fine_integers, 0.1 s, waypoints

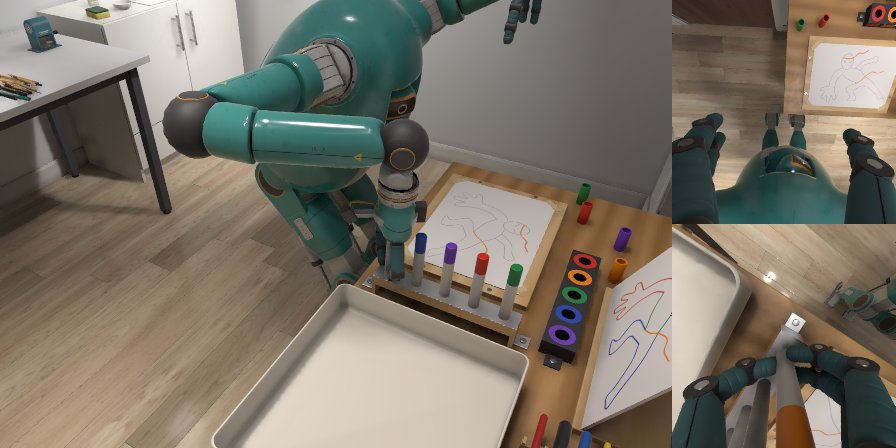R 340 -454 854, -5 4 -100, -57 82 6, 7, tips 0 -14 129, 12 10 131, -12 11 131. L 371 23 1128, 0 0 -100, 0 -100 0, 126, tips 0 75 145, 12 -74 147, -12 -74 147. Base. Camera 594 -1041 1424, -42 68 -60, 86 51 -1
34007,-45437,85422,9226,-29682,-815,702,0,-1360,12944,1152,1019,13114,-1151,1085,13133,37147,2321,112762,31412,16,9,12610,0,7514,14544,1151,-7403,14656,-1152,-7404,14655,0,0,0

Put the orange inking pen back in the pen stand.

34001,-45415,85356,9221,-29688,-807,0,0,144,12041,1152,-460,12171,-1152,-610,11834,37151,2325,112758,31415,3,0,12610,0,7514,14544,1151,-7403,14656,-1152,-7404,14655,0,13,1
